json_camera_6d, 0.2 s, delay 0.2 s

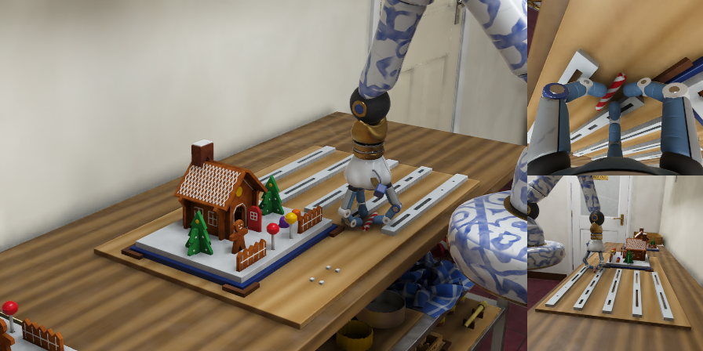R 203 92 1504, 3 89 45, -92 -14 35, 26, tips 0 -21 133, 19 11 133, -18 10 133. Camera 1397, 1 -94 -34
{"arm": {"position": [0.203, 0.092, 1.504], "rotation": [-0.379, 0.425, -0.822, -0.925, -0.144, 0.352], "gripper": 0.026, "thumb": [0.000, -0.021, 0.133], "index": [0.019, 0.011, 0.133], "middle": [-0.018, 0.010, 0.133]}}

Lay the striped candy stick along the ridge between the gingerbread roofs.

{"arm": {"position": [0.204, 0.094, 1.504], "rotation": [-0.378, 0.420, -0.825, -0.925, -0.139, 0.353], "gripper": 0.016, "thumb": [0.000, -0.016, 0.133], "index": [0.015, 0.009, 0.133], "middle": [-0.013, 0.007, 0.133]}}
